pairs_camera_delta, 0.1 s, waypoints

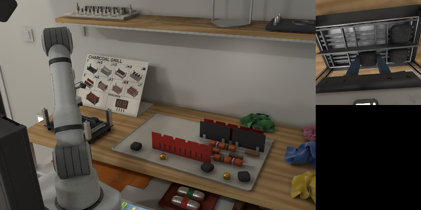R -409 66 1567, 3 90 43, 84 20 -50, 41. Base. Camera 1638, -3 -91 -42

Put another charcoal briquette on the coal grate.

position x=+0 y=+7 z=+3 rotation rx=-0.4 ry=-0.5 rz=-0.1 grip=-11 | base forward=-1 left=+0 turn_left=+0.0
